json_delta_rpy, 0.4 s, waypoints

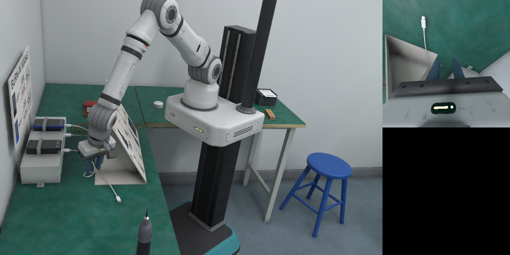R 596 36 124, -2 -26 -97, 100 -1 -2, 29. Base. Camera 1150 941 828, -67 -60 -44, -70 70 13

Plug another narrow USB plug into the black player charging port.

{"arm": {"position": {"x": -56.2, "y": 61.5, "z": -11.9}, "rotation": {"roll": -0.5, "pitch": -0.1, "yaw": -15.8}}, "base": {"forward": 0.1, "left": 0.0, "turn_left": 0.0}}
